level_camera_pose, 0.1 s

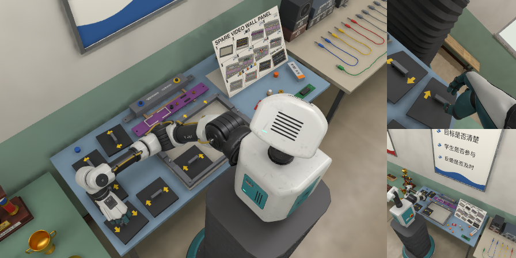R -278 1284 491, 1 100 -1, 74 -1 -68, 26, tips 15 26 125, 24 67 125, 6 68 125, -10 40 66, -22 39 59. Base. Camera 1367, -1 82 57, 100 1 0
R431821373501600499574499432026t500500500i500500500m500500500r500500500l500500500 B500500500

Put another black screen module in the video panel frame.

R431827373500600500574500433026l500500499
